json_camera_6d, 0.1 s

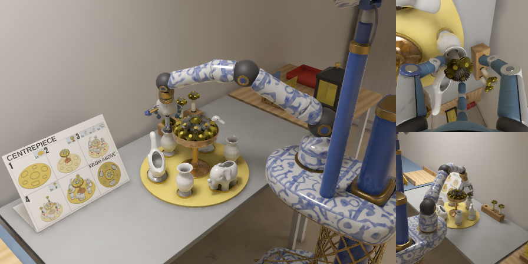R -131 -51 1843, -2 56 83, -6 -83 56, 72, tips 0 -44 146, 38 22 146, -38 22 147. Base. Camera 1130, 1 -85 -53
{"arm": {"position": [-0.131, -0.051, 1.843], "rotation": [-0.998, 0.037, -0.050, -0.059, -0.826, 0.560], "gripper": 0.072, "thumb": [0.000, -0.044, 0.146], "index": [0.038, 0.022, 0.146], "middle": [-0.038, 0.022, 0.147]}, "base": [0.000, 0.000, 0.000]}

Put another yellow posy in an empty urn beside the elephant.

{"arm": {"position": [-0.131, -0.069, 1.817], "rotation": [-0.998, 0.038, -0.051, -0.060, -0.825, 0.561], "gripper": 0.073, "thumb": [0.000, -0.045, 0.146], "index": [0.039, 0.022, 0.147], "middle": [-0.038, 0.022, 0.147]}, "base": [0.000, 0.000, 0.000]}
